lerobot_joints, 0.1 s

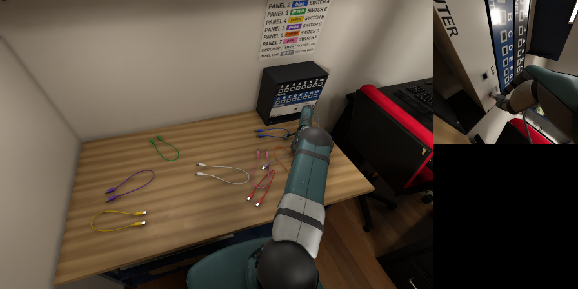R joints 40 80 65 -74 -14, 688 -512 898, 64 -72 -28, 36 -5 93, 2, tips 15 34 124, 16 57 126, 7 45 65. Torso joints 613. Base. Head -15 49. Camera 16 153 1562, 64 -17 -75, -26 -97 0
{"j1.pos": 39.7, "j2.pos": 79.5, "j3.pos": 64.8, "j4.pos": -74.0, "j5.pos": -13.9, "grip.pos": 2, "thumb_x.pos": 15.2, "thumb_y.pos": 33.6, "thumb_z.pos": 124.1, "index_x.pos": 15.9, "index_y.pos": 56.7, "index_z.pos": 125.9, "middle_x.pos": 6.7, "middle_y.pos": 44.9, "middle_z.pos": 64.8, "t1.pos": 612.6, "forward.pos": 0.0, "left.pos": 0.0, "turn_left.pos": 0.0, "pan.pos": -14.8, "tilt.pos": 48.7}

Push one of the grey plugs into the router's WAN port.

{"j1.pos": 39.4, "j2.pos": 79.8, "j3.pos": 63.8, "j4.pos": -73.0, "j5.pos": -15.1, "grip.pos": 0, "thumb_x.pos": 15.8, "thumb_y.pos": 40.4, "thumb_z.pos": 122.4, "index_x.pos": 16.9, "index_y.pos": 49.5, "index_z.pos": 123.7, "middle_x.pos": 6.6, "middle_y.pos": 44.9, "middle_z.pos": 64.4, "t1.pos": 612.6, "forward.pos": 0.0, "left.pos": 0.0, "turn_left.pos": 0.0, "pan.pos": -14.8, "tilt.pos": 48.7}
